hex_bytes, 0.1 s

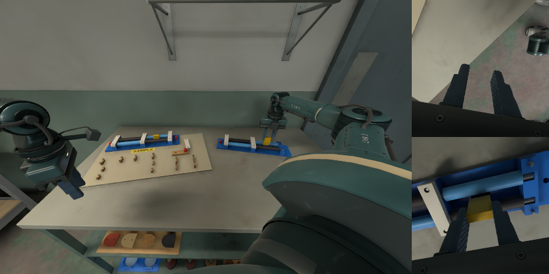R 325 411 592, 0 100 1, 98 0 -19, 31. L -338 317 223, -1 100 0, 51 0 -86, 30. Base. Head -40 34. Camera 1287, 0 56 83, 100 0 0

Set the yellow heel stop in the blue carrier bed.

7FE80183D800800800FFF800800800800800800B99800800800800800
